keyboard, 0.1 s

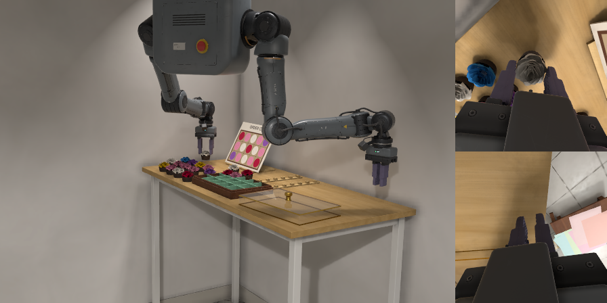R 523 413 1889, 0 100 0, 67 0 -74, 16. L -100 453 2709, 0 100 0, 97 0 -24, 44. Base. Camera 1299, 0 16 99, 100 -1 0

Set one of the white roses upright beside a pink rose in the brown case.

L> d5 r12 s12 x2
